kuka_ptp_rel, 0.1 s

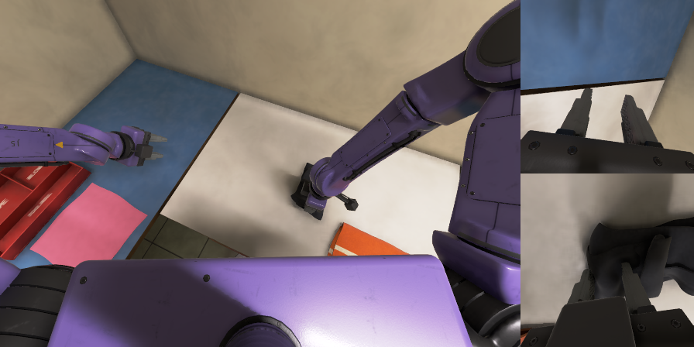R joints 124 12 19 131 -96 -26 43, 327 -170 799, 2 0 -100, 93 -38 2, 40. L joints 155 46 -8 128 -135 -8 -14, 473 302 920, 52 -25 -82, 74 -35 58, 42. Torso joints 766. Base. Camera 111 -1 1461, 44 -1 -90, -2 -100 0

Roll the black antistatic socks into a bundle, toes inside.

R: PTP_REL {A1 -0.15, A2 0.06, A3 -0.15, A4 -0.35, A5 0.33, A6 0.21, A7 -1.14}
R: GRIP(30.0)
